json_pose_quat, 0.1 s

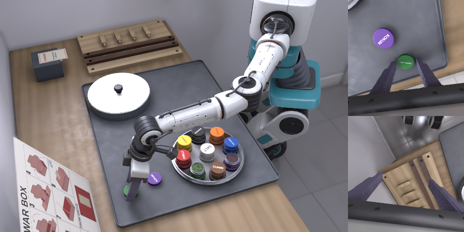R 514 -107 253, 0 0 -100, 0 100 0, 128. L 407 760 25, 25 8 -97, -32 95 0, 58. Base. Camera 100 1378 983, 19 -69 -69, -97 -25 -1
{"right": {"position": [0.514, -0.107, 0.253], "rotation": [0.000, 0.000, 1.000, 0.000], "gripper": 0.128}, "left": {"position": [0.407, 0.760, 0.025], "rotation": [0.129, -0.161, 0.978, 0.021], "gripper": 0.058}, "base": [0.000, 0.000, 0.000]}

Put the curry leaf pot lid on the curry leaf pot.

{"left": {"position": [0.407, 0.760, 0.020], "gripper": 0.018}}
